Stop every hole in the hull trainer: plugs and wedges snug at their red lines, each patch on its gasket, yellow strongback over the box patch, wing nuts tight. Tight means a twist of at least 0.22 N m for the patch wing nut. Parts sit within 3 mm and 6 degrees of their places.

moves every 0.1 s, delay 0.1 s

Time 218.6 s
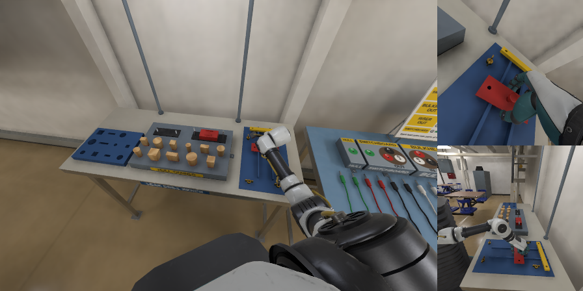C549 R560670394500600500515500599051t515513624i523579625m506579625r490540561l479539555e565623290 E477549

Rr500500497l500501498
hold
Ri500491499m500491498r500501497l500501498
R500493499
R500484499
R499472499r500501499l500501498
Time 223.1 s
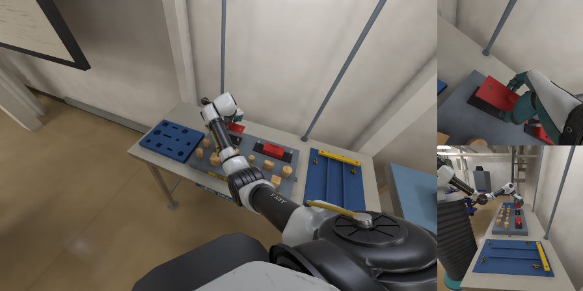C549 R512642408499600500542500591051t515513624i524579626m506579625r490542556l478542551e518612309 E477549

hold
hold
hold
hold
hold
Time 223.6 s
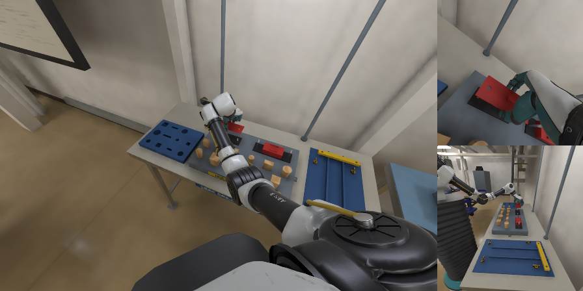C549 R512642408500600500542500591051t515513624i524579626m506579625r490542556l478542551e519612308 E477549

hold
R499505498
R498513498
R497521497
R497523498501499500500
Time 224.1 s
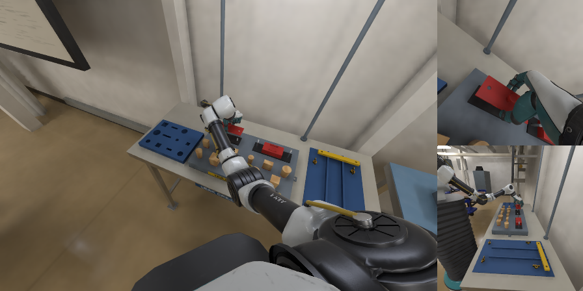C549 R511647407500600500542500591051t515513624i524579626m506579625r490542556l478542551e519613307 E477549

R498521498
R499515498
R499507498
R499501498
hold
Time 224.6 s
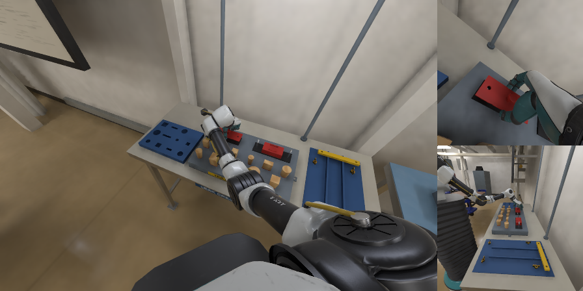C549 R511655407500600501542500591051t515513624i524579626m506579625r490542556l478542551e519614306 E477549

hold
R499499499
R499502499501501500500
R499503499
R499503499
R499503499
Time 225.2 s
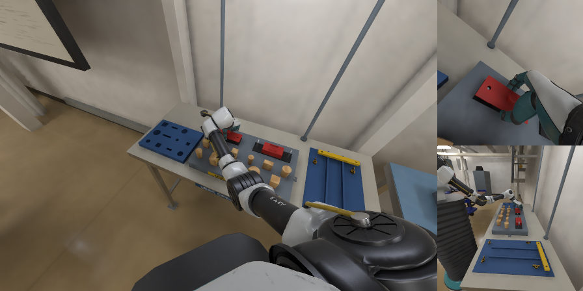C549 R511657407500600501543499590051t515513624i524579626m506579625r490542556l478542551e519614306 E477549

R500503499
R500501498
hold
hold
hold
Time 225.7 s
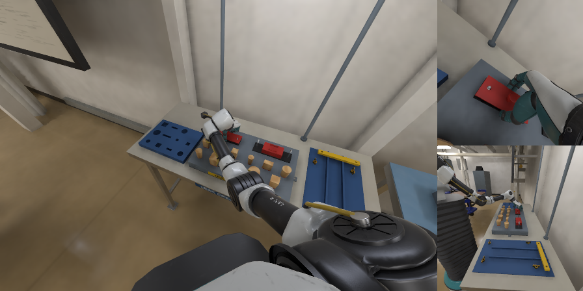C549 R511659407499600501543499590051t515513624i524579626m506579625r490542556l478542551e519614305 E477549

R499501499
R499505499
hold
R500499499
hold
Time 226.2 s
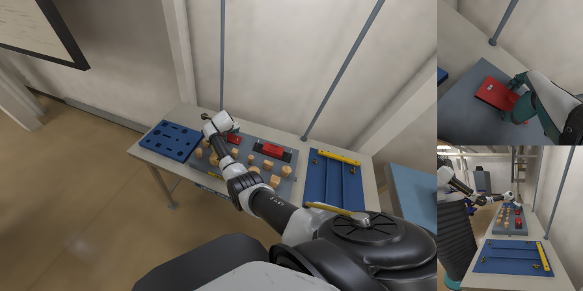C549 R511661407499600501543499590051t515513624i524579626m506579625r490542556l478542551e519614306 E477549

hold
Rt500509499i499495499m500496499
Rt500501500i500499500m500499500
Rt500498500i500502500m500502500
Rt500496500i500504500m500504500
Rt500491500i500511500m500511500r500499502l500499501
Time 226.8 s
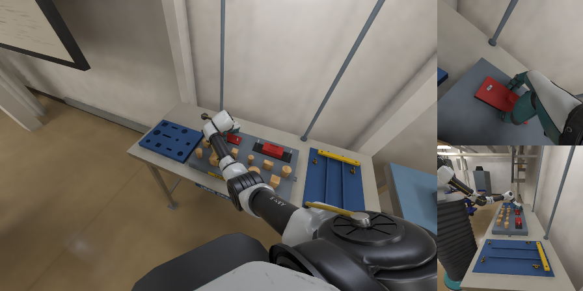C549 R511661408499600501543499590056t515510624i524581625m506581626r490542556l478542551e519614306 E477549

Ri500509500m500509500r500498506l501498505
Rt500496500r500500505l500499504
R499494499t500510500i500491500m500490500r500499508l501499507
R499480498t500512500i500488500m500488500
R503465498t500511500i500489500m500488500
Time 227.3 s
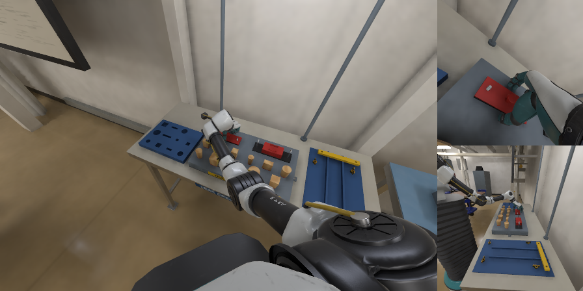C549 R511658408499600502543499590055t515511625i524581626m506581626r490540565l479539559e519614306 E477549

R516456495t500510500
R533457492500499500500t500503500i500495500m500494500
R551471489499498500500t500503500i500495500
R562486487499498500500t500500499i500498500m500498500
R566495486499497500500t501507499i500497499m500496499r500501499l500500499
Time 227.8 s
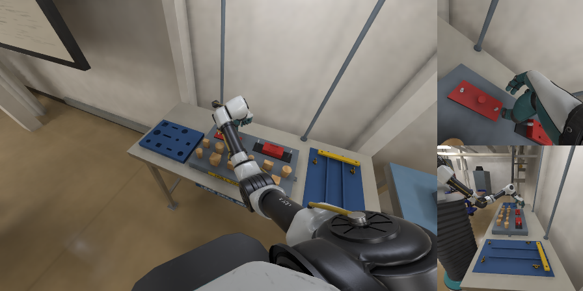C549 R530642404499600501541499591039t515519624i524573626m506572626r490540566l479539559e534618305 E477549

R565497486500497500500t500501500i500499500m500499500l500499500
R566497486500496500500t500505500i500497500m500498499r500500499l500500499
R566497486500496500500t500499500i500501500m500502500r500500501l500500501
R565498486500496500500r500500501
R566498486500497499500
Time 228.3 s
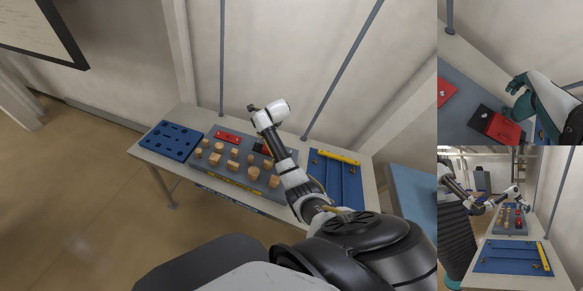C549 R564642398499600501534499594035t515522624i524572625m506572625r490540566l478539560e569616297 E477549

R566498486500497499500
R566498486500497500500
R566500485499497500500
R561506487500498500500
R551519489500499500500
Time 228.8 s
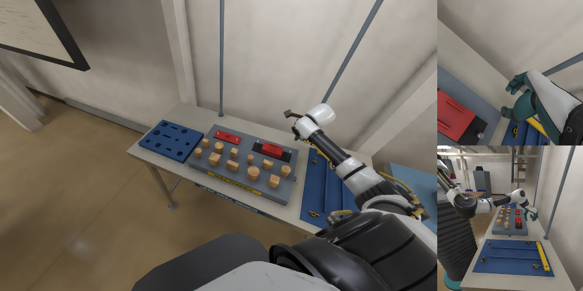C549 R597644391500600500529500596036t515521624i524572625m506572625r490540566l478539560e602593287 E477549

R538529492500499500500
R520531496
R506526498
R499514499
hold
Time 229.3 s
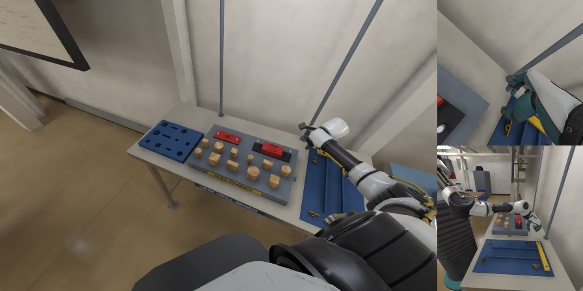C549 R608657389500600500529500596036t515521624i524572625m506572625r490540566l478539560e601597285 E477549

hold
hold
hold
R498498500
hold
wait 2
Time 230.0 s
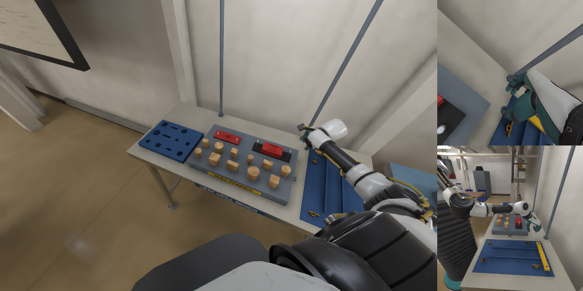C549 R608657390500600500529500596036t515521624i524572625m506572625r490540566l478539560e601597285 E477549

B500499499
B498493492
B494485480
B491478471
B490474467
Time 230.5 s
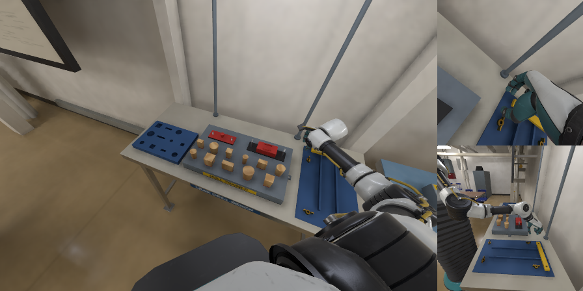C549 R609657389500600500529500596036t515521624i524572625m506572625r490540566l478539560e602597285 E477549

B490474467
B492478472
R495496499 B495487483
hold
hold
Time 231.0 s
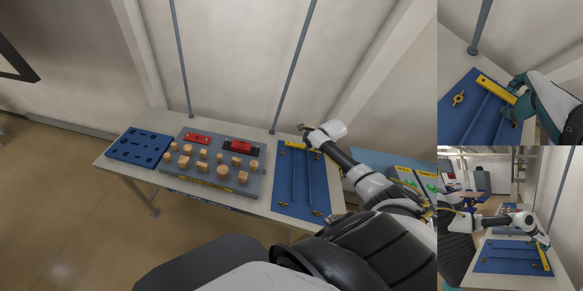C549 R606657389499600500529500596036t515521624i524572625m506572625r490540566l478539560e598597285 E477549

hold
hold
hold
hold
hold
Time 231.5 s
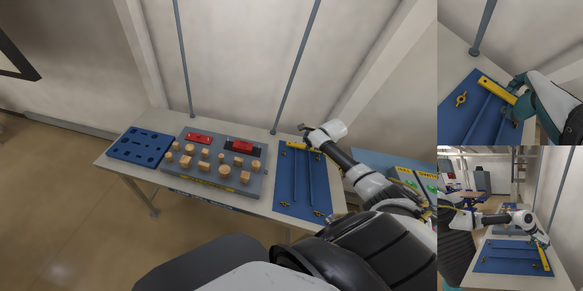C549 R608657390500600500529500596036t515521624i524572625m506572625r490540566l478539560e600597285 E477549

hold
hold
R504501507
R509505514
R509508516
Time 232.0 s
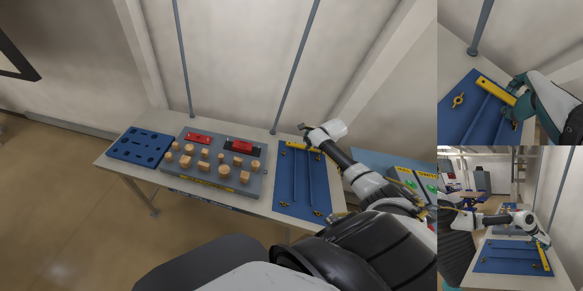C549 R610658393500600500529500596036t515521624i524572625m506572625r490540566l478539560e597600289 E477549

R506507512
R503503506500501499500
hold
hold
hold
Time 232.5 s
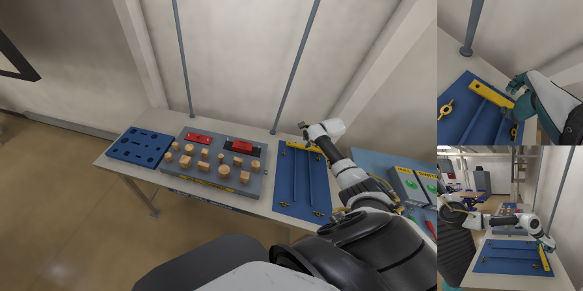C549 R612661396500600500529500596036t515521624i524572625m506572625r490540566l478539560e592602293 E477549

hold
hold
R499504499
R499509499
R499511499
R499510499500499500500
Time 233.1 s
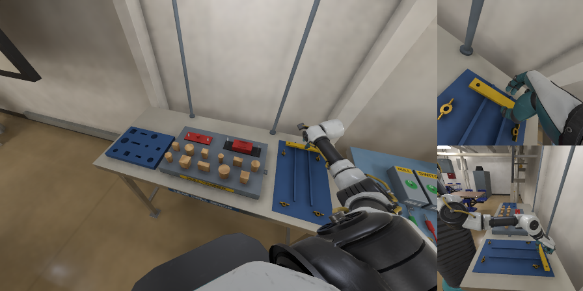C549 R612663396500600500530500596036t515521624i524572625m506572625r490540566l478539560e590604293 E477549

R498508499
R499506499
hold
hold
hold
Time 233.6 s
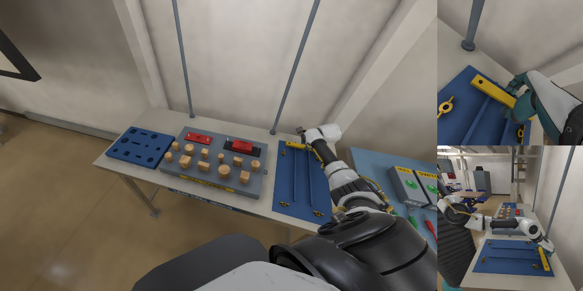C549 R612667396500600500529500596036t515521624i524572625m506572625r490540566l478539560e588605294 E477549

R499498499
hold
Rt500504500i500496500m500495500
hold
Rt500504500i500496500m500495500
Rt500503500i500496500m500495500
Rt500503500i500496500m500495500
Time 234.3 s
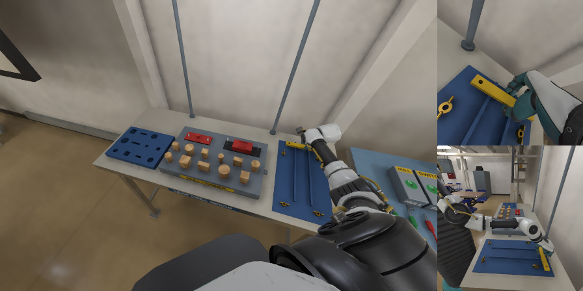C549 R612668396500600500529500596026t515526624i524567625m506566625r490540566l478539560e587605294 E477549

Rt500503500i500496500m500495500
Rt500503500i500496500m500501500
Rt500499500i500496500
Rt500502500i500499500m500497499
Rt500509498i499497499m500493498r500500498l501500498
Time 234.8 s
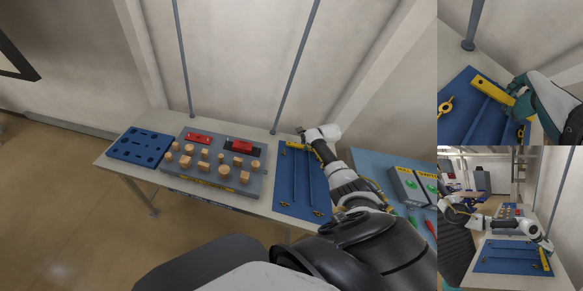C549 R612667396500600500529500596022t515526624i524563626m506564625r490540566l478539560e587605295 E477549

Rt501516496i499494498m500491497r500500497
Rt501517495i499493498r500500497l501500497
Rt501517495i499492498m499491497r500500497
Rr500500497l501500497
Rr500500497
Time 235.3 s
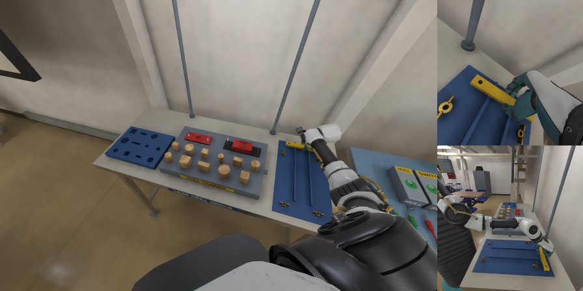C549 R612668396500600500529500596019t515528624i524563625m506562625r490540562l479539556e587605295 E477549

Rr500500497l500500498
Rr500501497l500500498
hold
Rr500501498l500501498
hold
R500498498
Rr500501498l500501499
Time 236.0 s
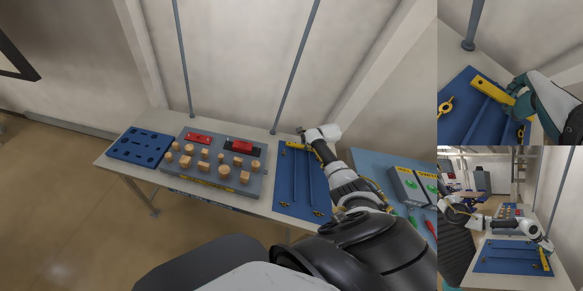C549 R612668396500600500529500596019t515528624i524562625m506562625r490541557l479540552e588605294 E477549

hold
hold
R499489499
R499478499
R499466499
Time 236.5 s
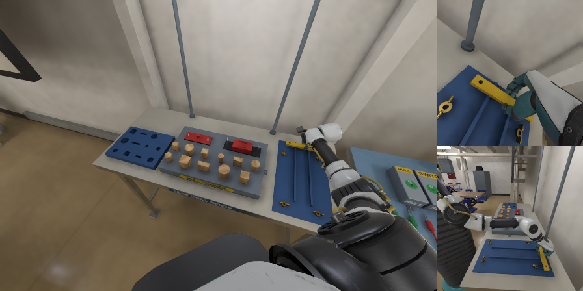C549 R612664396500600500529500596019t515528624i524563625m506562625r490542556l478541551e590604293 E477549

R497458498
R490452498
R480452497
R465463496
R451476495
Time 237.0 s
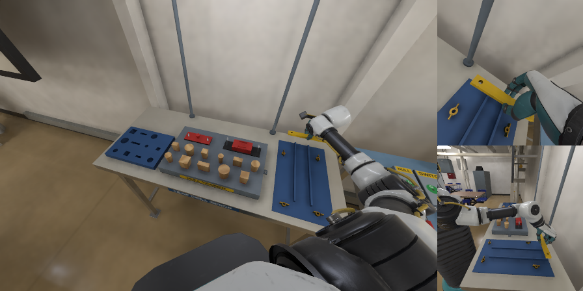C549 R604643395500600500529500596019t515528624i524563625m506562625r490542556l478541551e600594290 E477549

R443488495
R442495495
R441497495
R442498495
R442497495
